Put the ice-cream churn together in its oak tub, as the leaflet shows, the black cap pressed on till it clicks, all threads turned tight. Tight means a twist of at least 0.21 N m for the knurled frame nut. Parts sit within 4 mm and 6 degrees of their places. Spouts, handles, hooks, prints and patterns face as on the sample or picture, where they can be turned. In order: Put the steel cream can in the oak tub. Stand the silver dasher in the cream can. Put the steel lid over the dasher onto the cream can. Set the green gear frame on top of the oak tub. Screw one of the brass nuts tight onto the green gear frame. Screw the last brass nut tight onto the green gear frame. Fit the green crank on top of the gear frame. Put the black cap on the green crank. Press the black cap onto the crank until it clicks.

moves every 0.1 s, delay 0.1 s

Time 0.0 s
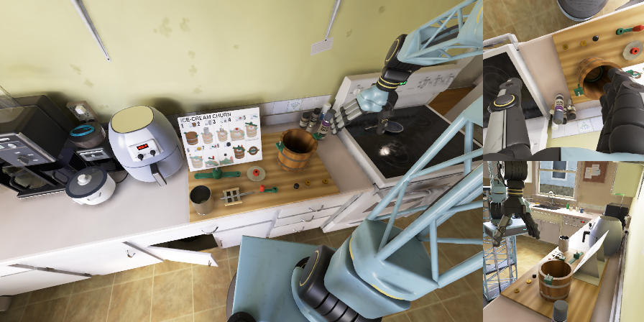C553 R616627386500600499401500513152t500408676i530590678m500590678r470590678e576509289

hold
R500498500
R500493500e500494500
R500487500e500486500
R500481500e500480500
R500476500e500478499
R500472500e499477498
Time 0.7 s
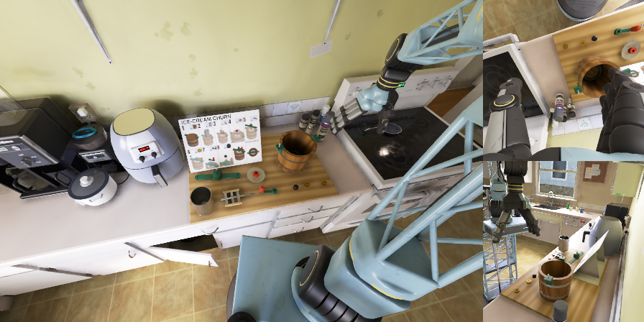C553 R616627386500600499401500513152t500408676i530590678m500590678r470590678e576509289

R500474499e499477499
R500478500e500478500
R500480500e500479501
R501479500e500479500
R500478500e500479500
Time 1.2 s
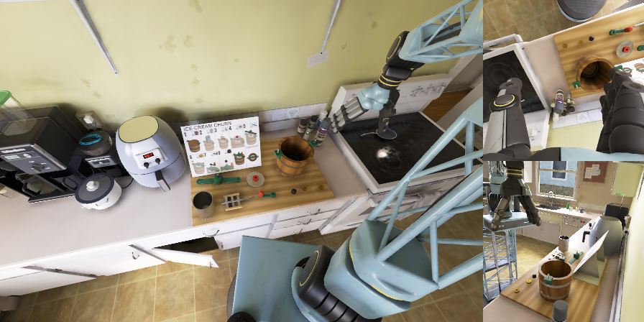C553 R616625386500600499401500513152t500408676i530590678m500590678r470590678e576509288

R500479500e500479500
R500480500e500479500
R500479500e500479500
R500479500e500479500
R500480500e500479500
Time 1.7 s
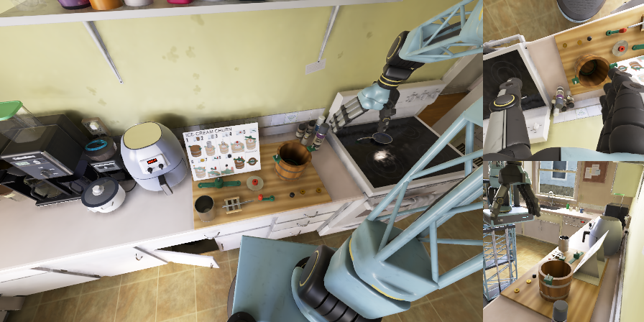C553 R616625386500600499401500513152t500408676i530590678m500590678r470590678e576509288

R500480500e500479500
R500480500e500479500
R500483499e501479501
R500490499e502484502
R500496500
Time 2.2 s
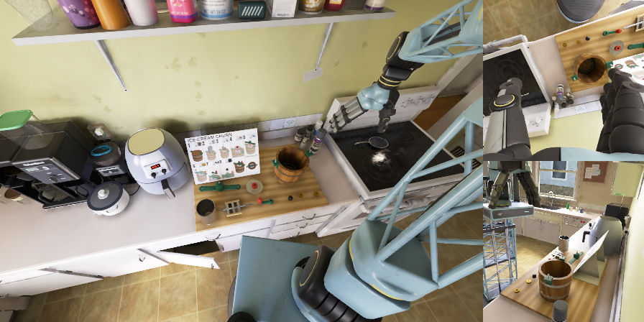C553 R616626386500600499401500513152t500408676i530590678m500590678r470590678e576509289

hold
hold
hold
hold
R495502499t500502500i500498500m500498500r500498500
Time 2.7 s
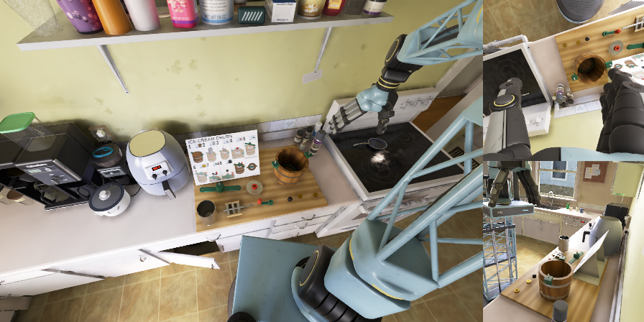C553 R616627386500600499401500513152t500408676i530590678m500590678r470590678e577509289

R487505496t500506500i500494500m500494500r500494500
R473512492t500509500i500491500m500491500r500491500
R460518489t500510500i500490500m500490500r500490500
R450524487t500506500i500501500m500501500r500501500
R444526486t500506502i500498501m500498501r500498501
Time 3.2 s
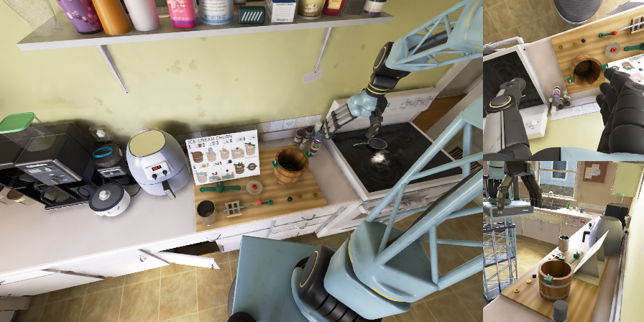C553 R606632383500600499401500513141t500416676i530581679m500581679r470581679e573508287

R442527485t500496499i500500499m500500499r500500499
R443527484t500499499i500497499m500497499r500497499
R443528484t500502499i500497499m500498499r500498499
R443529484t500504499i500496500m500496500r500496500
R442528485
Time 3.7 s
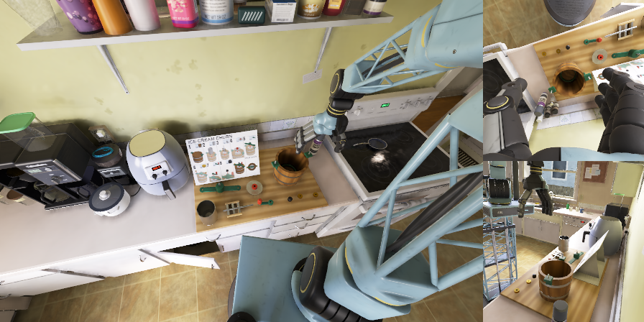C553 R577646375500600499401501513137t500418676i530579678m500579678r470579678e566506284

R443528485t500505501i500496501m500496501r500496501
R443528485t500516503i500491502m500491502r500491502
R443528484t500501500i500499500m500499500r500499500
R443528484t500503501i500498500m500498500r500498500
R442528485t500493498i500504499m500504499r500504499
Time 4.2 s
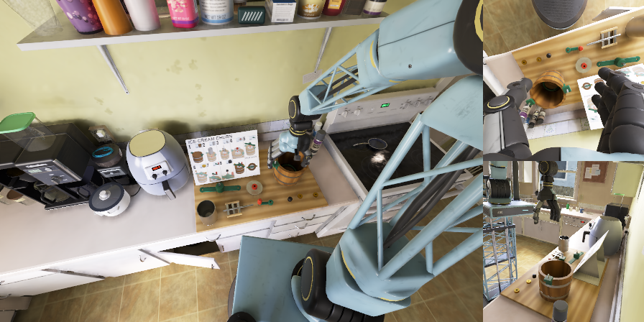C553 R547661367501600499401501513119t500429678i530571679m500571679r470571679e560507289

R442528485i500503499
R443528485
R444528484
R445527484
R446526485e474513526
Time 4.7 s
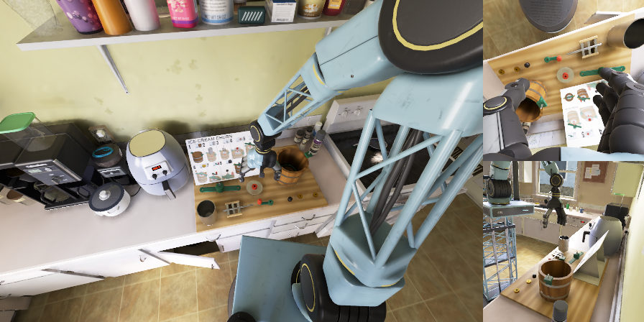C553 R518676359501600499401501513129t500423676i530575678m500575679r470575679e551512302

R447525486e471514525
R448525486
R448526486
R447526485
R447526485501500501500
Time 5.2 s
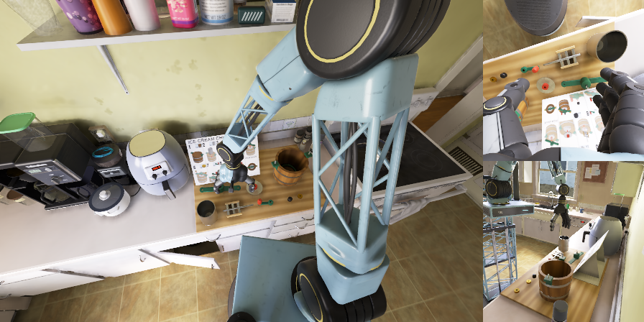C553 R490690351501600499401501513129t500422676i530575678m500575678r470575678e533520314

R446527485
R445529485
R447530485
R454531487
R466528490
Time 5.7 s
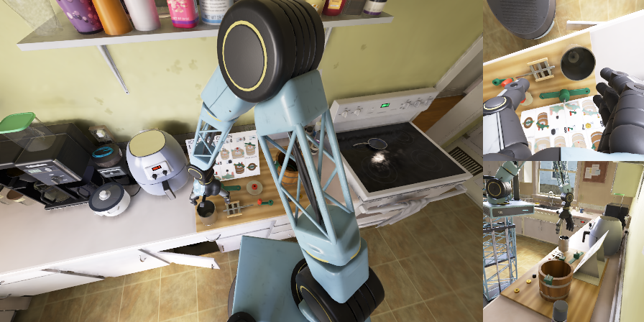C553 R463704343501600500401501513129t500422676i530575678m500575678r470575678e508532320

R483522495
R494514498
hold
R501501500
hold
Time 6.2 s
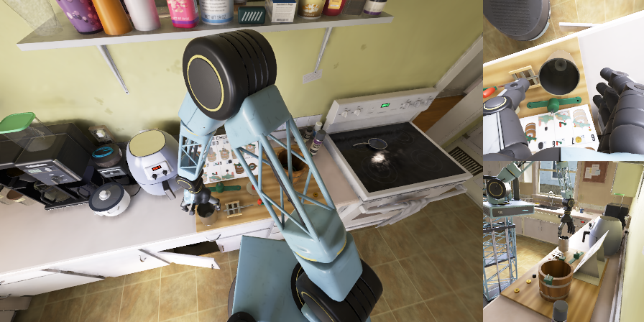C553 R453715341501600500401501513129t500422676i530575678m500575678r470575678e496540322

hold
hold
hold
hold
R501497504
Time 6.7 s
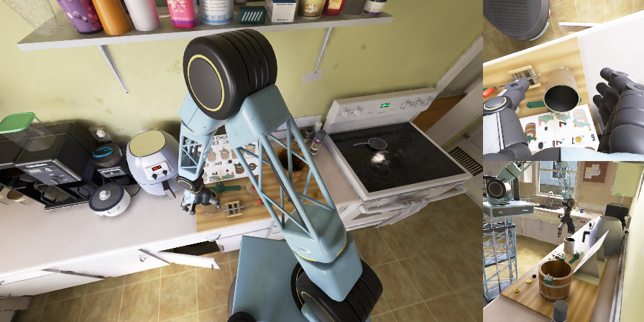C553 R453714341500600500401500513129t500422676i530575678m500575678r470575678e496539322

R502494508
R505490517
R506489524
R506494528
R506502525499500501500
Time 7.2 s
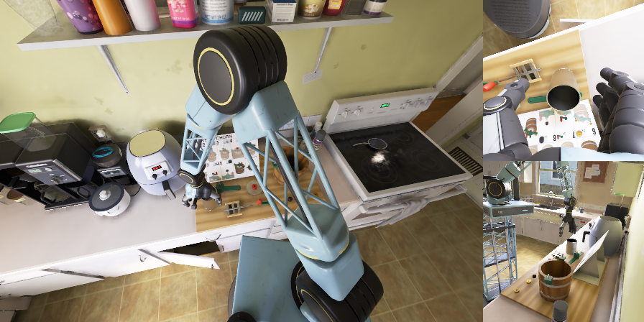C553 R455711347500600500401500513129t500422676i530575678m500575678r470575678e501538324

R503508516
R502510506500500500500
R500506500
R499502499
hold
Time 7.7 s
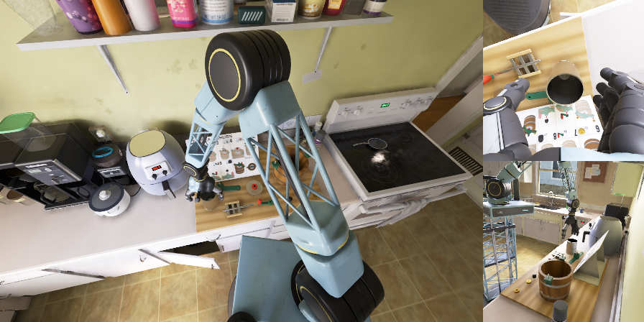C553 R456714354500600499401500513129t500422676i530575678m500575678r470575678e503542330

hold
hold
hold
hold
R501502506t500504500i500498500m500499500r500499500
